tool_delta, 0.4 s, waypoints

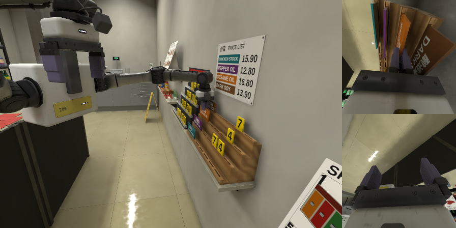R -205 33 374, 0 100 0, -38 0 -93, 94. L 205 263 927, 7 100 1, 98 -7 17, 5. Base. Camera 454, 1 31 95, 100 -2 0

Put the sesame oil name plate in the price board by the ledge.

R500500500 L499502485507500500501 B500500500
